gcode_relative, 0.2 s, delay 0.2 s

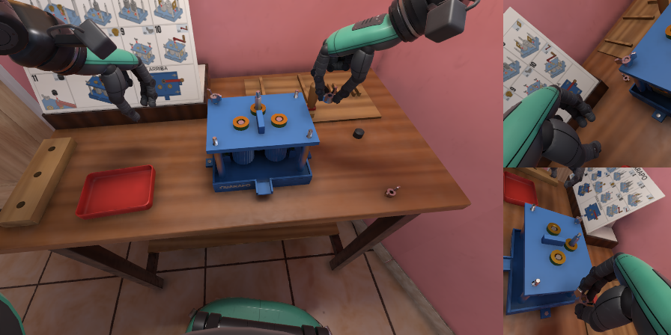R 507 -93 1009, 1 5 -100, 40 91 5, 9, tips 15 33 124, 24 57 126, 6 57 125, -10 42 57, -22 41 51. L 456 261 992, 0 -1 -100, -99 17 0, 27, tips 15 -26 125, 24 -68 125, 6 -68 125, -10 -40 66, -21 -39 60. Base. Head 6 46. Camera 141 9 1267, 58 8 -81, 11 -99 -2

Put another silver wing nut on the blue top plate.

T1 G91 G1 X16.6 Y18.5 Z0.3 A0.1 B0.0 C-8.0 S0.0
T2 G91 G1 X0.0 Y0.0 Z0.0 A0.0 B0.0 C0.0 S27.7
